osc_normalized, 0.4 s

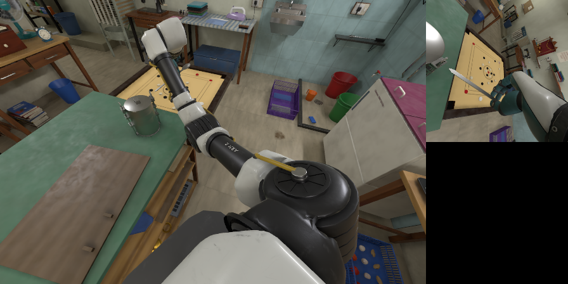R 654 -403 232, 3 -36 -93, 100 -2 4, 5, tips 15 36 125, 24 56 125, 7 56 126, -10 42 60, -22 40 55. Base. Camera 71 -57 586, 43 -44 -79, -69 -73 3

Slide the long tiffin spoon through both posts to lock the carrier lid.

[0.022, -0.019, 0.017, -0.018, 0.005, -0.014, 1.00, 0.000, 0.000, 0.000, 0.000, 0.000, 0.000, 0.000, 0.000, 0.000, 0.000, 0.000, 0.000, 0.000, 0.000, 0.000, 0.000, 0.000, 0.000]
